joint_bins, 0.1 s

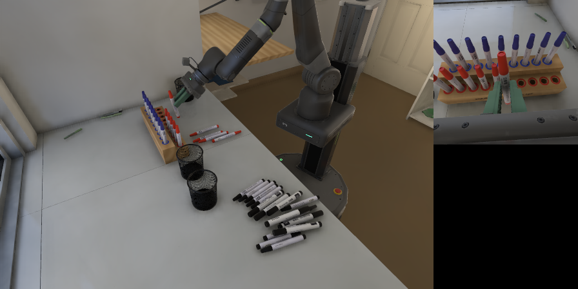R joints 27 33 100 -29 -5 21, 590 -323 965, 71 -32 -63, -35 -93 7, 12. Torso joints 397. Base. Camera 1084 435 1503, -51 -56 -65, -71 70 -4

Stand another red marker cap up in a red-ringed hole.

131 134 126 128 114 127 0 128 128 128 128
